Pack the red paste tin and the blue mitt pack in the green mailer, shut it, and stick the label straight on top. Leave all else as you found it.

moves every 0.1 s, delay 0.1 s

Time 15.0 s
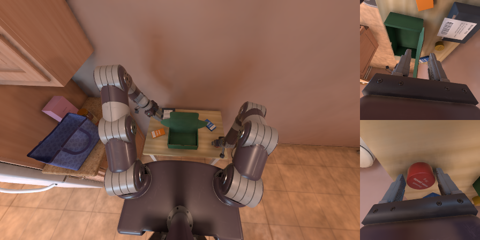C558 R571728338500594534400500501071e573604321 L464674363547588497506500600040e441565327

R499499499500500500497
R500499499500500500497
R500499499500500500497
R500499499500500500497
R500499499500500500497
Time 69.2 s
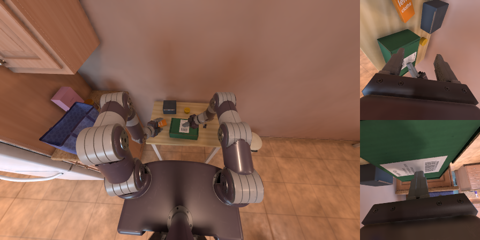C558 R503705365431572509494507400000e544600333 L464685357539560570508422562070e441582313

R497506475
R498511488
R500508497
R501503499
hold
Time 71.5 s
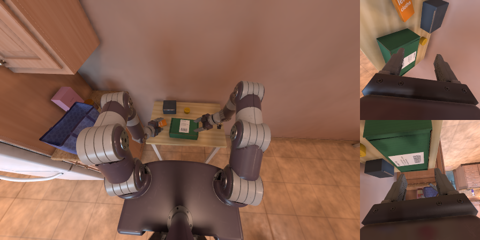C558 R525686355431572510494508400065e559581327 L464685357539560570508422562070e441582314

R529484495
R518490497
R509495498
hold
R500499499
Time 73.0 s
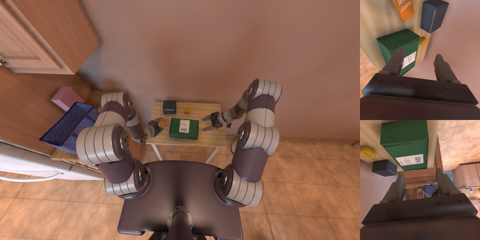C558 R536681353431572509494506400070e568575322 L464685357539560570508422562070e441582314

done
